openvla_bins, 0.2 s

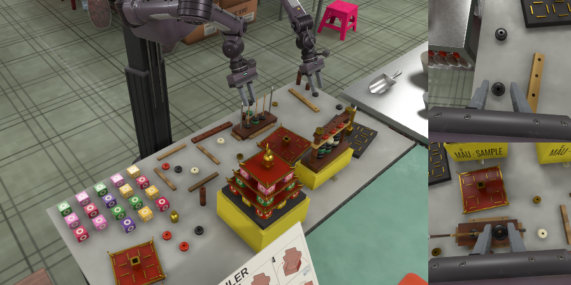R 135 -157 1419, 32 90 30, -77 43 -47, 28. L 460 -248 1671, 32 90 30, -77 43 -47, 38. Base. Camera 1812, 0 -74 -67

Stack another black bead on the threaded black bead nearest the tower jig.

128 145 142 128 128 128 0 128 128 128 128 128 128 88 128 128 128
